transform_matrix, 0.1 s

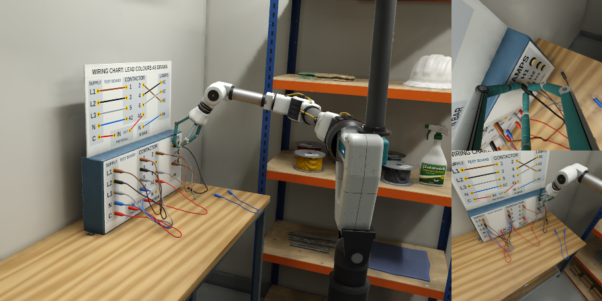R 663 -604 1077, 55 -14 -82, -80 20 -57, 14, tips 0 -20 200, 9 3 196, -10 3 196. Base. Camera 269 1229 1525, 10 -97 -24, -99 -11 5
matrix: -0.251 -0.799 0.547 0.663 -0.968 0.205 -0.145 -0.604 0.004 -0.566 -0.825 1.077; gripper: 0.014; thumb: 0.000 -0.020 0.200; index: 0.009 0.003 0.196; middle: -0.010 0.003 0.196
base: 0.000 0.000 0.000

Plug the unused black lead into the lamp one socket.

matrix: -0.251 -0.796 0.551 0.664 -0.968 0.204 -0.145 -0.604 0.003 -0.570 -0.822 1.076; gripper: 0.008; index: 0.009 0.003 0.197; middle: -0.009 0.003 0.196
